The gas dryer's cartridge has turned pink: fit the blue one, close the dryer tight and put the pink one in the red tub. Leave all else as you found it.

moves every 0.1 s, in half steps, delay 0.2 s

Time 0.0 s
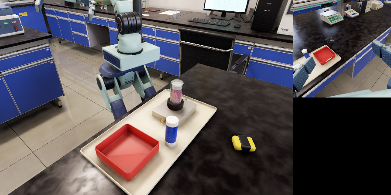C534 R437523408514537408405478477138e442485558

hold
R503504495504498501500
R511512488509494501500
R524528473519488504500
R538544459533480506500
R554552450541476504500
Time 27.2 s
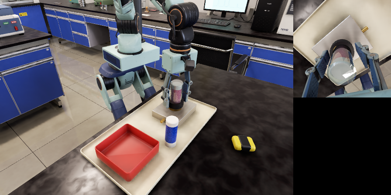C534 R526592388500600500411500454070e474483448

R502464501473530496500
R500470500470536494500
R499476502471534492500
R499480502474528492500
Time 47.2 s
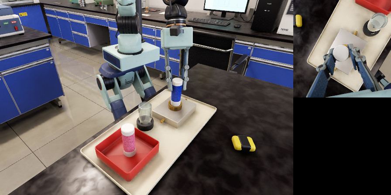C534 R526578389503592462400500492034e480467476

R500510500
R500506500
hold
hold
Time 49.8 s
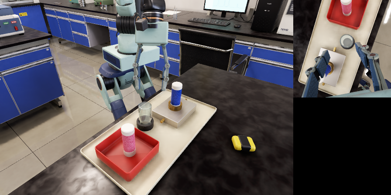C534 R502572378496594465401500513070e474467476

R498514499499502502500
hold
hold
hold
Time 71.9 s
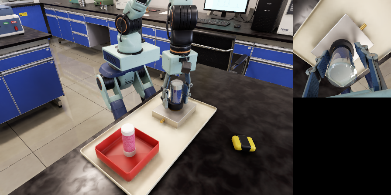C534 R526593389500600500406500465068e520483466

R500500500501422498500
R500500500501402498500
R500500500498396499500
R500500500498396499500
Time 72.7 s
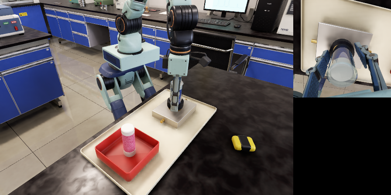C534 R526593389500600500488500401068e511480463

R500500500499398497500
R500500500498396499500
R500500500500396500500
R500500500501396498500
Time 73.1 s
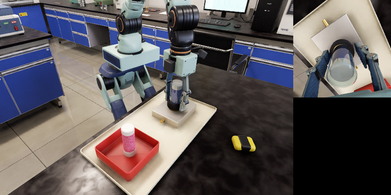C534 R526593388500600500555500417068e506479461

R500500500501396498500
R500498500500396500500
R500500500498396499500
R500500500499398497500
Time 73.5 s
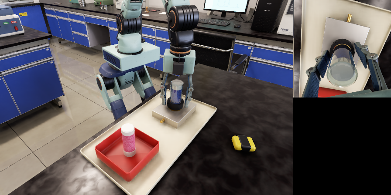C534 R526593388500600500600500491068e500478459

R500500500501398498500
R500500500500398500500
R500500500500398500500
R500500500498396499500
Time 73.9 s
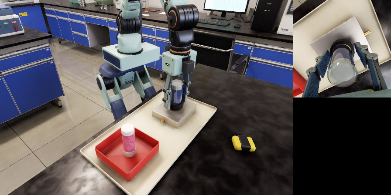C534 R526593388500600500576500566068e495478457

R500500500498394499500e469504488
R499500502500396500500
R500500500501398498500
R501500498501398498500
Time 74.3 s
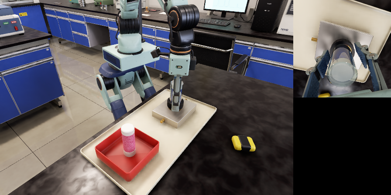C534 R526593388500600499505501600068e490479454

R500500500498396499500
R500500500498398499500
R500500500500396500500
R498500499500396500500
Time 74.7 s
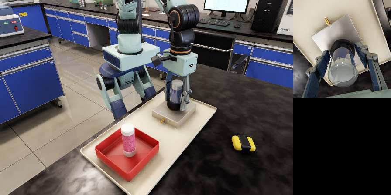C534 R526593388500600500433500574068e484480452

R500500500499396497500
R500500500501396498500
R500500500500400500500
R500500500498432499500
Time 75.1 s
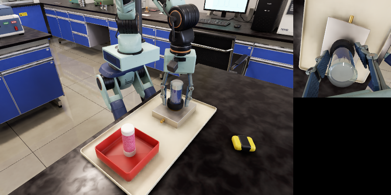C534 R526593388500600500400500503068e478482449

R499500502500476500500
R500500500500496500500
R501500498500500500460
R500500500500502500460
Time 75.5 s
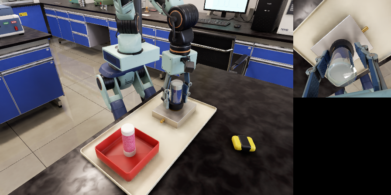C534 R526593389500600500411500454068e475484447

R502500501500502500460
R502500501500500500460
R500500500500500500490
R500500500500500500490
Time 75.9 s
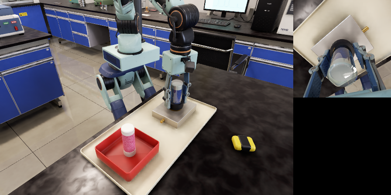C534 R526593388500600500411500455058e475484447

R500500500500502500490
R500500500500538500500
R500500500500582500500
R500500500502602501500
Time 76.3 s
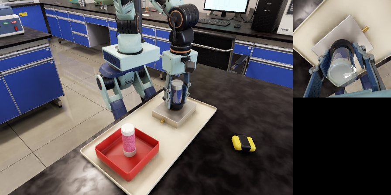C534 R526593388500600500411500455057e475484447

R500500500502606501500
R500500500502608501500
R500502500501608503500
R502502501501608503500
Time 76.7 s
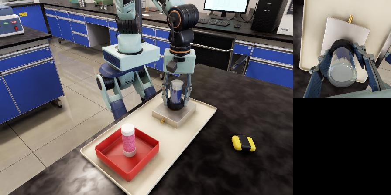C534 R526593388500600500403500525057e480481450

R502502501501608503500
R502502501502608501500
R503502499503608502500
R503502499503608502500
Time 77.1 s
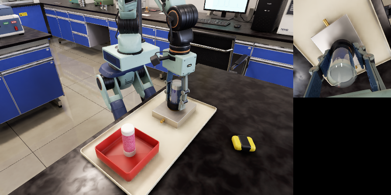C534 R526593388501600499444501583057e486479453

R501502498503608499500
R501502498503608499500
R501502498503608499500
R501502498503608499500
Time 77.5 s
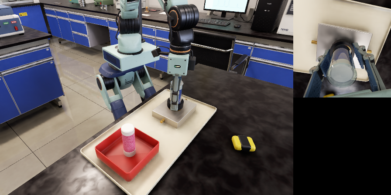C534 R526593389500600499533501594057e492478456

R501502498503610499500
R501502498503608499500
R501502498500608500500
R499502497500608500500
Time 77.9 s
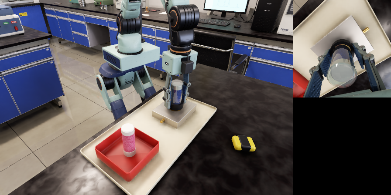C534 R526593389499600499588501548057e498478458

R499502497500608500500
R498502499499606502500
R498502499499608502500e519502508
R498502499501610503500
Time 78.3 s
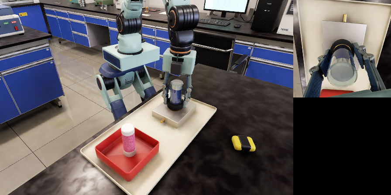C534 R526593389500600500590500457057e503479460

R498502499501608503500
R498502499501608503500
R498502499502608501500
R498502499502608501500
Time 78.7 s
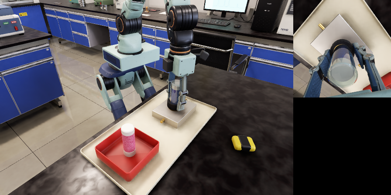C534 R526593389501600500529499404057e508479462

R498502499503608502500
R498502499503596502500
R497502501502584501500
R499502502502568501500
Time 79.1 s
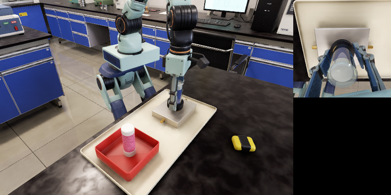C534 R526593388500600499450499414057e514481464

R499502502502550501500
R500502500500532500500
hold
hold
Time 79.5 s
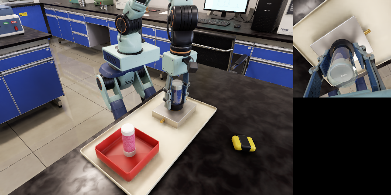C534 R526593389500600500416500445058e518482465

R500502500500508500500
R500502500500512500500
hold
hold
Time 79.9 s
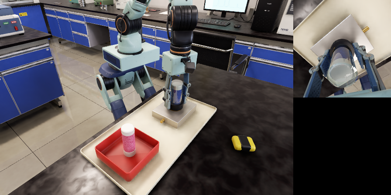C534 R526594389500600500411500455057e519483466

R500502500500506500515
hold
hold
hold
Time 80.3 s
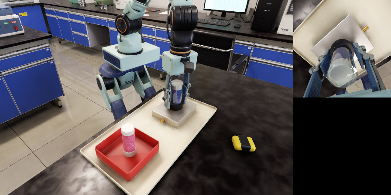C534 R526594389500600500409500457061e519483466

R500498500500500500538
R500490500
R498476499
R500454500
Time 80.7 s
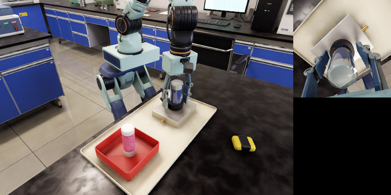C534 R526594389500600500409500459078e519483466

R500434500
R501418503497496498500
R498412506491492496500
R498426510483486496500
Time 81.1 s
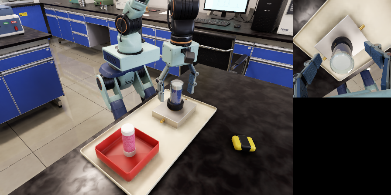C534 R526584389500600499409500459110e517480469

R496444512477482494500
R495454514476480493500
R494458515477482494500
R496462512479484495500
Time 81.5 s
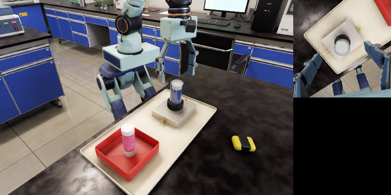C534 R526569390504599490413498452110e507470481

R498468510481486496500
R497478508485490497500
R499486504491494499500
R500494500
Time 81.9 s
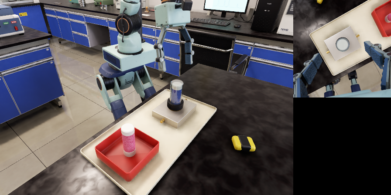C534 R525559393512595472420492440110e493464492

hold
hold
hold
hold
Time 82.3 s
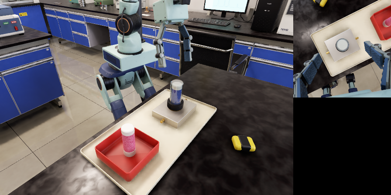C534 R524558394513594468422490438110e490463495

hold
hold
hold
hold
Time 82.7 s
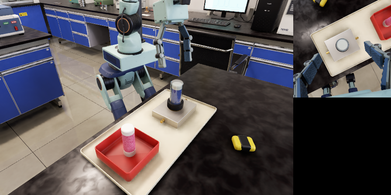C534 R524558394513594469422490438110e490463494

hold
hold
hold
hold
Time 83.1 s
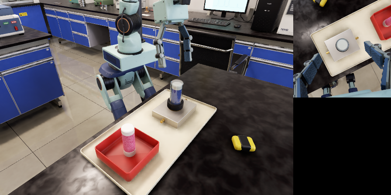C534 R524558394513594469422490438110e490463494

done
